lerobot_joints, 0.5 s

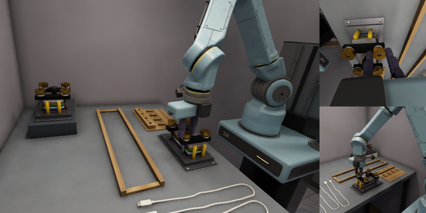R joints 19 32 39 119 -43 46 -70, 481 88 87, 0 0 -100, 99 16 0, 27. Torso joints 516. Camera 769 461 318, -42 -84 -34, -91 41 11
{"j1.pos": 18.5, "j2.pos": 31.7, "j3.pos": 39.5, "j4.pos": 119.0, "j5.pos": -42.9, "j6.pos": 46.4, "j7.pos": -70.2, "grip.pos": 38, "t1.pos": 515.6}

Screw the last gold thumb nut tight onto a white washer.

{"j1.pos": 4.7, "j2.pos": 28.8, "j3.pos": 23.2, "j4.pos": 117.5, "j5.pos": -29.4, "j6.pos": 43.2, "j7.pos": -15.9, "grip.pos": 25, "t1.pos": 515.5}
